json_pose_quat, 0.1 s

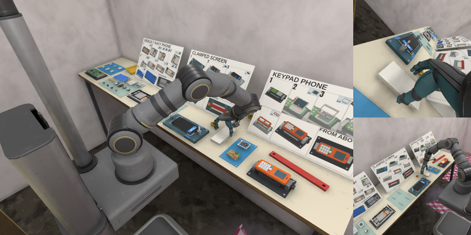R 495 -68 35, 0 0 -100, 0 100 0, 67, tips 13 0 104, 20 79 105, 6 79 105. Base. Camera -142 -497 680, 52 62 -59, 72 -69 -9
{"arm": {"position": [0.495, -0.068, 0.035], "rotation": [0.000, -0.001, -1.000, 0.000], "gripper": 0.067, "thumb": [0.013, 0.000, 0.104], "index": [0.020, 0.079, 0.105], "middle": [0.006, 0.079, 0.105]}, "base": [0.000, 0.000, 0.000]}

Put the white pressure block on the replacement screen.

{"arm": {"position": [0.495, -0.068, 0.019], "rotation": [0.000, -0.002, -1.000, 0.001], "thumb": [0.013, -0.001, 0.104], "index": [0.020, 0.080, 0.105]}}
